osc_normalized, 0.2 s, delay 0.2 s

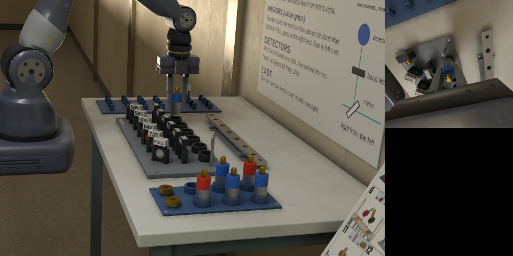R 467 69 88, 0 0 -100, 100 0 0, 27. Base. Camera 37 -1519 505, 28 91 -29, 96 -27 6

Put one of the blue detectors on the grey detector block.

[-0.001, -0.008, 0.001, 0.000, 0.000, 0.000, 1.00, 0.000, 0.000, 0.000]
